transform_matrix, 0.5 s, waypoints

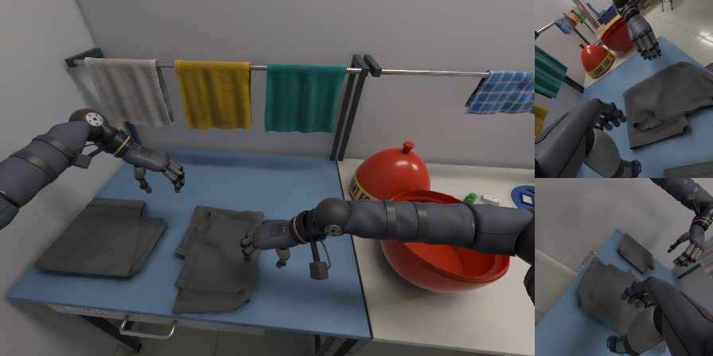R 417 6 891, 2 14 -99, 17 98 14, 62, tips 15 11 125, 21 87 126, 4 89 125, -12 88 122, -27 88 109. L 591 292 965, 0 -2 -100, -8 100 -2, 64, tips 15 -7 124, 21 -86 125, 4 -87 125, -13 -87 121, -27 -88 110. Base. Head 0 42. Camera 134 0 1417, 74 0 -67, 0 -100 0
right matrix: -0.985 0.172 0.022 0.417 0.174 0.975 0.139 0.006 0.002 0.140 -0.990 0.891; gripper: 0.062; thumb: 0.015 0.011 0.125; index: 0.021 0.087 0.126; middle: 0.004 0.089 0.125; ring: -0.012 0.088 0.122; little: -0.027 0.088 0.109
left matrix: -0.997 -0.075 -0.001 0.591 -0.075 0.997 -0.016 0.292 0.002 -0.016 -1.000 0.965; gripper: 0.064; thumb: 0.015 -0.007 0.124; index: 0.021 -0.086 0.125; middle: 0.004 -0.087 0.125; ring: -0.013 -0.087 0.121; little: -0.027 -0.088 0.110
base: 0.000 0.000 0.000
head: 0.000 0.734

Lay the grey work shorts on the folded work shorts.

right matrix: -0.989 0.144 0.018 0.401 0.145 0.980 0.138 0.038 0.002 0.139 -0.990 0.858; thumb: 0.015 0.008 0.125; index: 0.021 0.085 0.126; middle: 0.004 0.086 0.125; ring: -0.013 0.087 0.122; little: -0.028 0.088 0.109
left matrix: -0.998 0.058 0.005 0.588 0.058 0.997 0.052 0.111 -0.002 0.052 -0.999 0.895; gripper: 0.061; thumb: 0.015 -0.009 0.124; index: 0.021 -0.085 0.125; middle: 0.004 -0.086 0.125; little: -0.027 -0.087 0.109
